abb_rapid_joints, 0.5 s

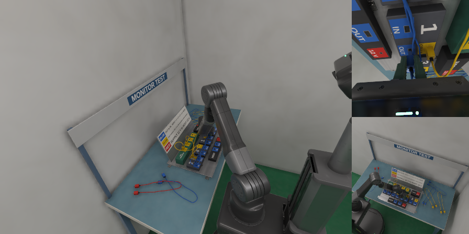R joints 46 53 94 -66 22 104, 398 -506 74, 0 -50 -86, 100 -1 1, 15. Torso joints 509. Base. Camera 67 501 920, 44 -73 -52, -89 -45 -13
MoveAbsJ [46.4,53.3,94.1,-65.9,22.4,104.2], vmax, fine, tool0;
g_MoveTo 14.8;
Set_torso [509.2];
Set_base [0.0,0.0,0.0];

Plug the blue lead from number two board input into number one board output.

MoveAbsJ [46.8,54.9,94.3,-70.1,21.5,108.4], vmax, fine, tool0;
g_MoveTo 0.0;
Set_base [0.1,-0.1,0.0];
